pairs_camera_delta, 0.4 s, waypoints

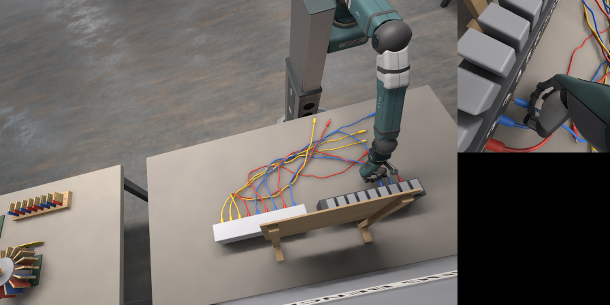R 638 111 1107, 74 44 51, -66 33 68, 0, tips 19 35 107, 22 50 109, 7 45 62. Base. Camera 2004, -18 -42 -89

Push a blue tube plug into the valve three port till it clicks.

position x=+1 y=+4 z=-3 rotation rx=-0.1 ry=-0.1 rz=+0.1 thumb thumb_x=+0 thumb_y=+10 thumb_z=-6 index index_x=-1 index_y=-8 index_z=-6 middle middle_x=+0 middle_y=+0 middle_z=+0 | base forward=+0 left=+0 turn_left=+0.0
